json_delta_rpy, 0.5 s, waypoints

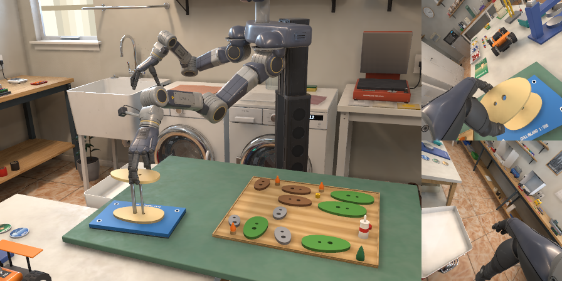R 541 -174 278, 0 0 -100, 100 0 0, 96, tips 15 -12 123, 21 106 124, 4 106 125, -13 107 122, -28 104 102. L 616 586 163, -3 2 -100, -47 -88 -1, 82, tips 14 -1 124, 24 -100 126, 6 -98 125, -11 -43 56, -22 -42 51. Base. Camera 640 1748 657, -19 -93 -33, -98 21 -3

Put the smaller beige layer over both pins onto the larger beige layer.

{"right": {"position": {"x": 0.1, "y": -0.1, "z": -0.1}}, "left": {"position": {"x": -0.3, "y": 0.4, "z": -10.9}, "grip": 0.70, "thumb": {"thumb_x": 1.3, "thumb_y": -25.9, "thumb_z": -1.0}, "index": {"index_x": -0.5, "index_y": 8.8, "index_z": 2.1}, "middle": {"middle_x": -0.1, "middle_y": 13.7, "middle_z": -0.2}, "ring": {"ring_x": 0.2, "ring_y": 0.1, "ring_z": -0.2}, "little": {"little_x": 0.4, "little_y": 0.0, "little_z": 0.0}}, "base": {"forward": 0.1, "left": -0.1, "turn_left": 0.0}}
